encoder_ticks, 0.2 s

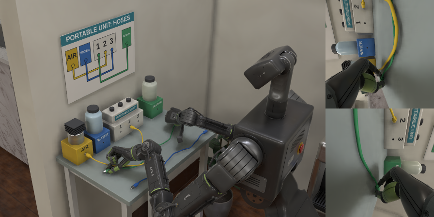R joints 30 17 -33 96 -23 -83 0, 575 -256 862, 19 -73 -66, 98 21 4, 1, tips 14 34 124, 16 58 126, 7 43 72, -10 40 64, -21 40 58. L joints 32 21 -39 98 -13 -74 -4, 592 206 863, 39 65 -65, -88 48 -4, 0, tips 14 -36 125, 16 -59 127, 7 -43 72, -10 -40 64, -21 -39 58. Torso joints 409. Base. Camera -345 1144 1935, 50 -70 -51, -81 -59 1
2385,2244,1671,3141,1790,1105,2053,1,14,34,124,16,58,126,7,43,72,-10,40,64,-21,40,58,2410,2283,1599,3161,1900,1207,1997,0,14,-36,125,16,-59,127,7,-43,72,-10,-40,64,-21,-39,58,409,0,0,2048

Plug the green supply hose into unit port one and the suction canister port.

2384,2244,1671,3139,1793,1104,2052,0,16,48,119,19,40,120,7,43,69,-10,40,61,-20,40,55,2409,2283,1598,3157,1904,1208,1996,0,17,-53,119,19,-40,120,7,-43,69,-10,-40,61,-20,-39,56,409,0,0,2048
